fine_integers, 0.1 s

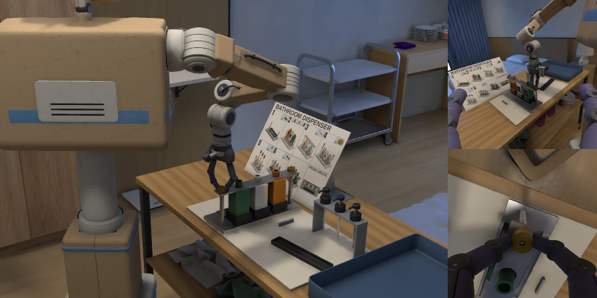R 244 -332 981, 0 0 -100, 62 79 0, 20, tips 0 -19 146, 0 18 146. L 364 152 1260, -13 -99 -7, -99 14 -7, 126, tips 0 75 146, 0 -74 147. Base. Camera -1429 -368 1784, 93 2 -37, 2 -100 0
24446,-33192,98119,-10241,-29692,-9,1998,0,-1861,14564,0,1797,14609,36441,15224,126038,11201,-13708,11258,12610,0,7456,14601,0,-7409,14653,0,0,0

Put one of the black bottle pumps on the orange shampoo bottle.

24448,-33174,98210,-13533,-28334,-8,528,0,-293,13930,0,-493,13652,36431,15230,126040,11201,-13720,11262,12610,0,7458,14600,0,-7410,14652,1,1,1
